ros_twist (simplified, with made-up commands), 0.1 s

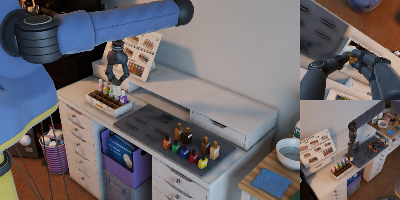R 699 -28 228, -2 6 -100, -30 95 7, 4, tips 0 -14 176, 15 13 178, -15 12 178. Base. Camera -639 -1132 1136, 71 48 -51, 55 -83 -1

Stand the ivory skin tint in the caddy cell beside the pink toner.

twist: {linear: {x: 0.048, y: 0.231, z: -0.035}, angular: {x: 0.04, y: -0.03, z: -0.49}}
gripper: {position: 0.000}
thumb: {thumb_x: 0.000, thumb_y: 0.000, thumb_z: 0.000}
index: {index_x: 0.000, index_y: 0.000, index_z: 0.000}
middle: {middle_x: 0.000, middle_y: 0.000, middle_z: 0.000}
cmd_vel: {linear: {x: 0.000, y: 0.000}, angular: {z: 0.00}}
